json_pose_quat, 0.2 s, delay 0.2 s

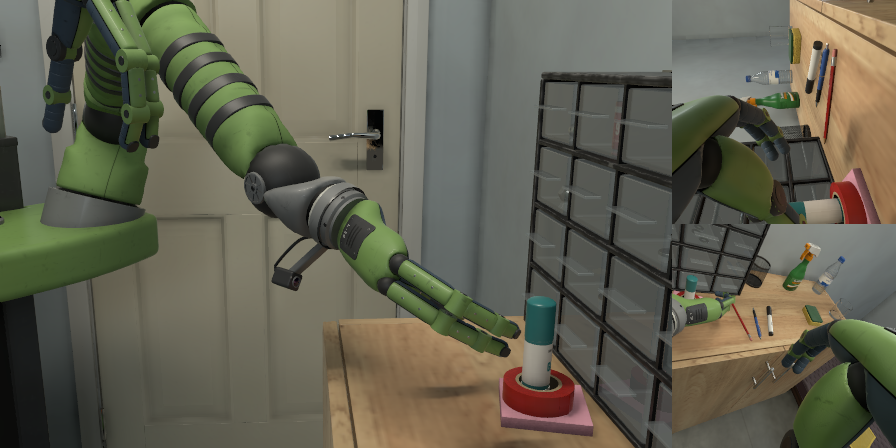R 679 -146 260, 0 0 -100, 100 0 0, 118, tips 15 -28 141, 23 110 144, 6 110 144. L 919 80 88, 72 51 -48, -64 75 -17, 90, tips 15 12 143, 23 -93 144, 6 -93 143. Camera 1189 -416 309, -65 72 -23, 74 67 0
{"right": {"position": [0.679, -0.146, 0.260], "rotation": [0.001, -0.707, -0.707, 0.001], "gripper": 0.118, "thumb": [0.015, -0.028, 0.141], "index": [0.023, 0.110, 0.144], "middle": [0.006, 0.110, 0.144]}, "left": {"position": [0.919, 0.080, 0.088], "rotation": [0.499, -0.340, 0.790, 0.106], "gripper": 0.090, "thumb": [0.015, 0.012, 0.143], "index": [0.023, -0.093, 0.144], "middle": [0.006, -0.093, 0.143]}}

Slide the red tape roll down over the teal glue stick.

{"right": {"position": [0.680, -0.146, 0.260], "rotation": [0.000, -0.707, -0.707, 0.000]}, "left": {"position": [0.893, 0.045, 0.110], "rotation": [0.499, -0.341, 0.789, 0.107], "index": [0.023, -0.094, 0.144]}}
